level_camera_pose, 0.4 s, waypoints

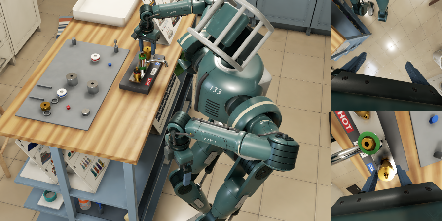R -87 1400 1786, 0 100 0, -90 -1 43, 51. L 41 1228 952, 0 100 0, 41 0 -91, 110. Base. Camera 1485, 0 71 70, 100 0 0
R478850697500600500410499543051 L510807488500600500541500409110 B500500500

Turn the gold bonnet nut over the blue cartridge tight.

R478850697499600501408500461051
